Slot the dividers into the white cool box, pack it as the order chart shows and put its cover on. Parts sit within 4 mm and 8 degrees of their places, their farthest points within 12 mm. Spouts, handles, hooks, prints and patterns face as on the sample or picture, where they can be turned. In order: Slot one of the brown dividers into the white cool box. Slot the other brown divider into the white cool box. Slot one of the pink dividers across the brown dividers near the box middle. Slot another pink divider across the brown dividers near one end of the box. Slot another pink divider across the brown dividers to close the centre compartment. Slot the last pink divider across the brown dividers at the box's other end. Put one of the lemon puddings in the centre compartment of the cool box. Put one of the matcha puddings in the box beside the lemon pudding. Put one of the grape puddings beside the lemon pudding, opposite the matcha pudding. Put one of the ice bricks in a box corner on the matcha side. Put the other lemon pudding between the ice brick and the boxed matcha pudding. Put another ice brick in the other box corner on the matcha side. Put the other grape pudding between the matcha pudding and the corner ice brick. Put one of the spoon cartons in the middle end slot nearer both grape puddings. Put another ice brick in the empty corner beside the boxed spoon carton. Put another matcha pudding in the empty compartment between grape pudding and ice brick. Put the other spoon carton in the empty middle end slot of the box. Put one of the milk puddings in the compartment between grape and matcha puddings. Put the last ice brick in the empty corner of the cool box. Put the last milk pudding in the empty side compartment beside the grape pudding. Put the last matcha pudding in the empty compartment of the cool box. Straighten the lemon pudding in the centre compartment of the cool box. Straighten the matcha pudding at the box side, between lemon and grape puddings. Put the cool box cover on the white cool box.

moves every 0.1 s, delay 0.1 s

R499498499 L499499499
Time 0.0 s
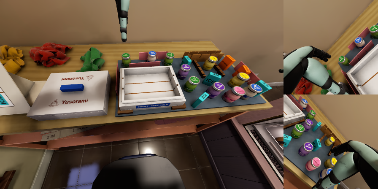C557 R608549289500600500489500599081t513490603i518589604m503590605e636541207 L490535322500600500511500401081t513510603i518411604m503410605e423513280

R499499499
hold
Re501496499 L499499499e500500500
Re501493498 Le500499500
Re501491497 L499499498e499498500
R499500498e501491497 Le499499500
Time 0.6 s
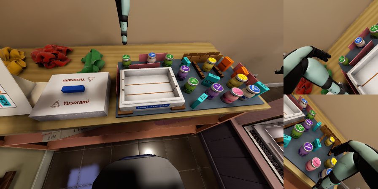C556 R608552291500600500489500599081t513490603i518589604m503590605e636542208 L490537324500600500511500401081t513510603i518411604m503410605e423515281

Re502489496 Le500497499
Re502487496 L499500499e500496499
Re501485496 Le499496498
Re501485496 Le500496498
Re502484496 Le500495497
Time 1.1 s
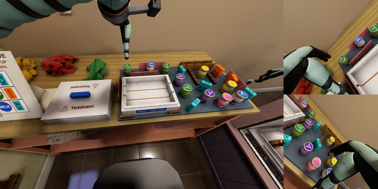C553 R607563297500600500489500599081t513490603i518589604m503590605e636547211 L489548330500600500511500401081t513510603i518411604m503410605e421523286

Re502482495 Le500494497
Re502481496 Le500495497
Re502481496 Le500494496
Re502480497 Le500493496
Re502480497 Le500494496
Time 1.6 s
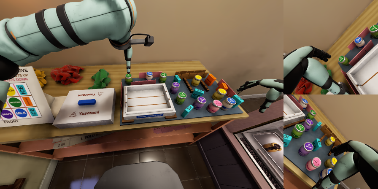C550 R606578306500600500489500599081t513490603i518589604m503590605e636551216 L488564338500600500511500401081t513510603i518411604m503410605e420533292

Re502480498 Le501494496
Re502480498 Le501494496
R499498499e501480499 Le501493496
Re501483499 Le501494496
Re501483500 Le501494496
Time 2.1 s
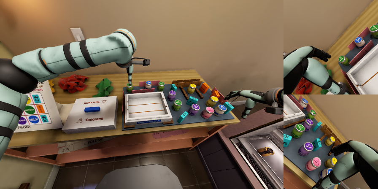C547 R605591312500600500489500599081t513490603i518589604m503590605e636554221 L487577345500600500511500401081t513510603i518411604m503410605e419542296

Re501481500 L499497499e501493496
Re501484500 Le501494496
Re501484501 Le501494496
R499497499e501483501 Le501494496
Re501487501 Le501496497
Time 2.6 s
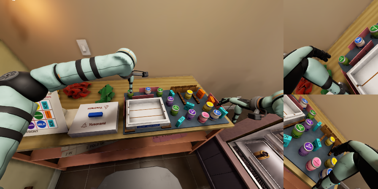C545 R605602317500600500489500599081t513490603i518589604m503590605e636557226 L486588350500600500511500401081t513510603i518411604m503410605e419550299

Re501490501 L499498498e501496498
Re500492501 Le501497499
R499497499e500494500 Le501498499
Re501497499 L499497499
R499497498
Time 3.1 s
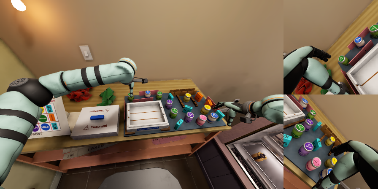C544 R604608319500600500489500599081t513490603i518589604m503590605e636557229 L486594352500600500511500401081t513510603i518411604m503410605e419554300

hold
hold
hold
hold
B501498500
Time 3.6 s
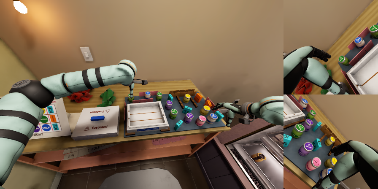C544 R604610320500600500489500599081t513490603i518589604m503590605e636559229 L486595352500600500511500401081t513510603i518411604m503410605e419555300

B507490500
B515479500
B522468501
B528459501
B532453500
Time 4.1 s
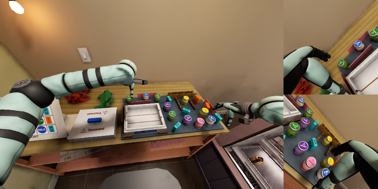C543 R605609320500600500489500599081t513490603i518589604m503590605e639559231 L487595353501600500511500401081t513510603i518411604m503410605e422555303

B532453500
B530456501
B525463501
B519472500
B511485500
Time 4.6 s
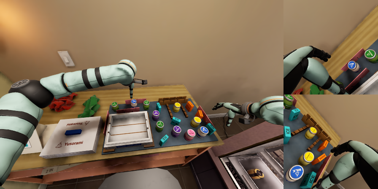C544 R603610319499600499489501599081t513490603i518589604m503590605e634558227 L485595351499600499511499401081t513510603i518411604m503410605e416555298

hold
hold
hold
hold
L504500502
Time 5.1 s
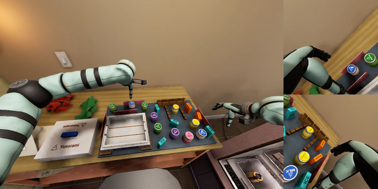C543 R604609319500600500489500599081t513490603i518589604m503590605e637559229 L486595352500600500511500401081t513510603i518411604m503410605e419555301

hold
hold
hold
hold
hold
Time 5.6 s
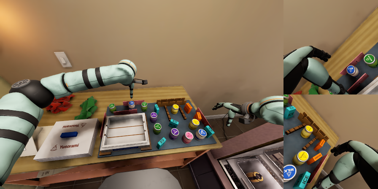C544 R604610319500600500489500599081t513490603i518589604m503590605e636559229 L486595352500600500511500401081t513510603i518411604m503410605e418555300

L497489498
L494480496500498500500
L482476490500495500500
L468477483500491500500
L458485478500489500500
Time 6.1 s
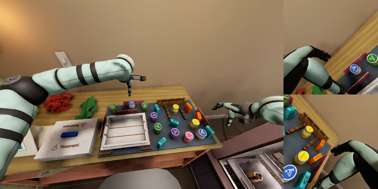C544 R604610320500600500489500599081t513490603i518589604m503590605e636559229 L482589350500600500515500401081t513510603i518411604m503410605e415550299

L453493476500488500500
L451498475500487500500
L452499475499486500500
L452499476499486500500
L452499476499487501500
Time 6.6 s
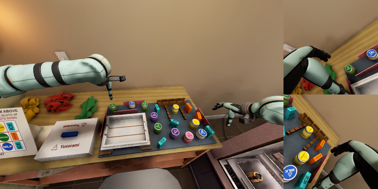C544 R605610320500600500489500599081t513490603i518589604m503590605e637559229 L456585337501600501540500408081t513510603i518411604m503410605e393541284

L452499475499487501500e471494469
L451499474499486500500
L451499475500486500500
L451499475499487500500
L451499475499487501500
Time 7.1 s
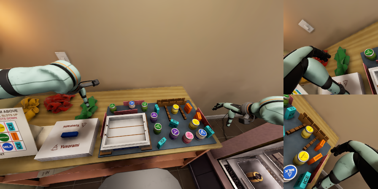C544 R605610320500600500489500599081t513490603i518589604m503590605e637559229 L433585325501600501559500419081t513510603i518411604m503410605e381538269

L452499475500486501500
L452500475500486500500
L452499475499487500500
L452499475499487501500
L453499476500487501500
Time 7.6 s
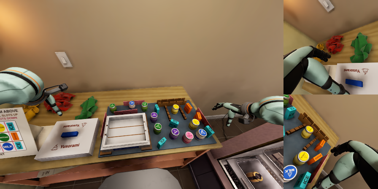C543 R605610320500600500489500599081t513490603i518589604m503590605e637559230 L406586312501600500577500437081t513510603i518411604m503410605e371535244

L453498476500487500500
L453498476500487500500
L454499475499487501500
L453499476499487501500
L453499476500487500500
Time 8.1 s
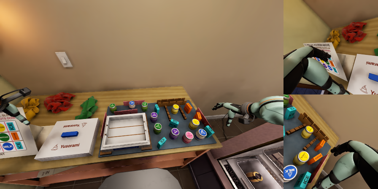C543 R605610320500600500489500599081t513490603i518589604m503590605e637559230 L381586298501600500591500458081t513510603i518411604m503410605e372531220

L454499476500487500500
L457499478500488501500
L462499481500489501500e504501485
L471499485500492501500e503501490
L481498490500495501500
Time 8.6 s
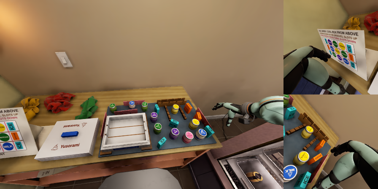C543 R605610320500600500489500599081t513490603i518589604m503590605e637559230 L356586286501600500598499480081t513510603i518411604m503410605e375528208

L491498495
L498499499500499500500
hold
hold
hold
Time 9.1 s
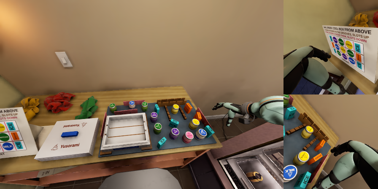C543 R605610320500600500489500599081t513490603i518589604m503590605e637559230 L351586283500600500599500485081t513510603i518411604m503410605e376527206

hold
L501498499
hold
L500498500
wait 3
Re500509500
Re499517499
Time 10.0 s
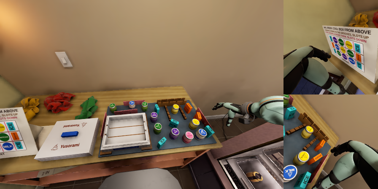C543 R605610320500600500489500599081t513490603i518589604m503590605e637559230 L351585284500600500599500485081t513510603i518411604m503410605e376527206

R500498501t500502501i500498501m500497500e499519500
R498495504503500500500t500508501i500492501m500492500e498521501
R494492510505500500500t500511501i500489501m500488500e499513506
R485494523504500500500t500512500i500488500m500488500
R478497536t500512500i500489500m500488500
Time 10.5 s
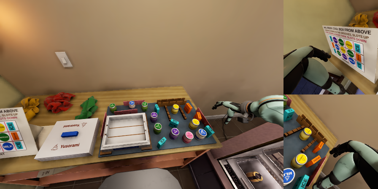C543 R603608322500600503489497599073t513497605i518581606m503582605e636568231 L351585284500600500599500485081t513510603i518411604m503410605e376527206

R475499543t500512500i500489500m500488500e499477553 Le500500501
R476499545t500514500i500488500m500488500e494493553 Le500500501
R476497546501500501500t500513500i500489500m500488500e490518550
R475497545t500511500i500488500m500488500
R473498545t500510500i500489500m500489500 L501498498
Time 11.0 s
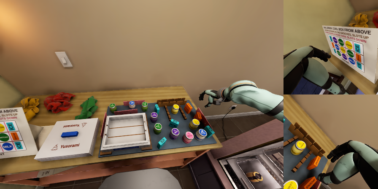C544 R591608345500600505489495599036t513515605i518564606m503564605e634564257 L351585283500600500599500485081t513510603i518411604m503410605e376527206

R473499545t500505500i500494500m500495500
R473502545t500504500i500496500m500496500
R473505544t500502499i500497499m500498499
R474511542502500500500t501514496i500489497m500494498
R475518540t500502500i500498500m500499500
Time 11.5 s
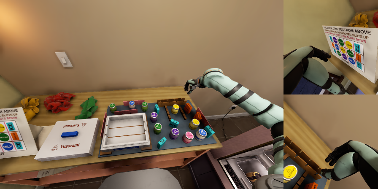C544 R576609370499600504489496599017t513524605i518553605m503554605e619578284 L351585283500600500599500485081t513510603i518411604m503410605e376527206

R479527535503500500500t501511497i500493498m500497499
R483535529503500500500t500495502i500505501m500502501
R489540520503500500500
R493539511503500500500
R497531504503500500500
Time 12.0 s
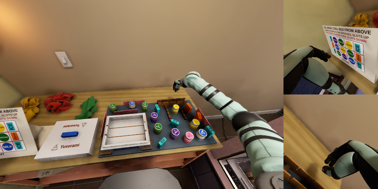C544 R565625388499600507489492599009t513529604i518550605m503552605e603588296 L352585283500600500599500485081t513510603i518411604m503410605e377527205

R500521501
R501511499
R500503499501500500500
hold
hold
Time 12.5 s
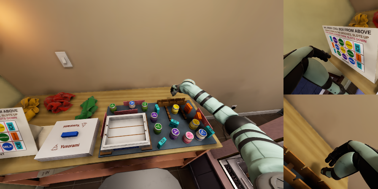C544 R564636389499599510488490599013t513526605i518552605m503553605e599593295 L352585283500600500599500485081t513510603i518411604m503410605e377527205

hold
hold
R501497498
R502497498
hold
hold
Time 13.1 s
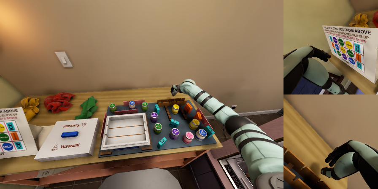C544 R564635389499599511489489599013t513526605i518552605m503553605e600593295 L352585283500600500599500485081t513510603i518411604m503410605e377527205

hold
R501503499
R501508499
R501514499
R502519499500500501500
R502521499
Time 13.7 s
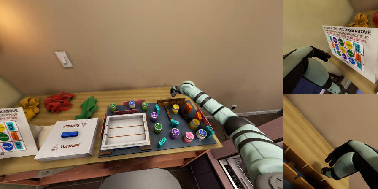C544 R565639389499599510489490599013t513526605i518552605m503553605e599594295 L352585283500600500599500485081t513510603i518411604m503410605e377527205

R502520500
R501515500
R500511499
R500508499
R501506499
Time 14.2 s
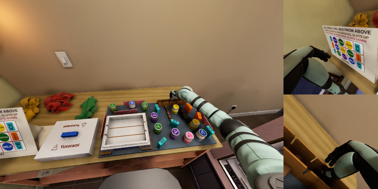C544 R565650389498599510489489599013t513526605i518552605m503553605e596598294 L352585283500600500599500485081t513510603i518411604m503410605e377527205

hold
hold
hold
Rt500506500i500496500m500495500
hold
Rt500506500i500496500m500495500
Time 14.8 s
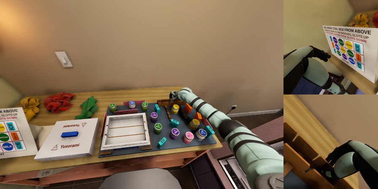C544 R565652389498599511489489599012t513527605i518552605m503552605e595598294 L352585283500600500599500485081t513510603i518411604m503410605e377527205

Rt500506500i500496500m500495500
Rt500505500i500496500m500495500
Rt500503500i500495500m500495500
Rt500501499m500500499
Rt501518493i499491496m500495497
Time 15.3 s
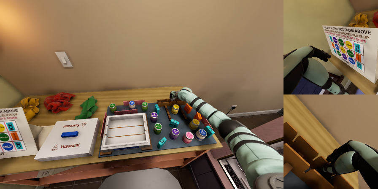C544 R565651390498599511489489599000t513533606i518546606m503546606e595598294 L352585283500600500599500485081t513510603i518411604m503410605e377527205

Rt504532483i498483491m501490494
Rt506541473i498477485m501486492
R500495499t506538475
R500489499m500485492
R500479499500500499500
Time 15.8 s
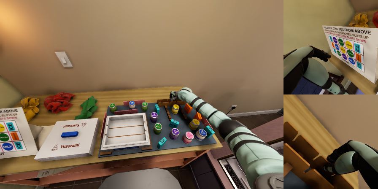C544 R565651389498599510489489599000t513536604i518545605m504545605e595598294 L352585283500600500599500485081t513510603i518411604m503410605e376527205

R499469498i498476486
R492463493500500499500
R483461487
R473467481
R464477476
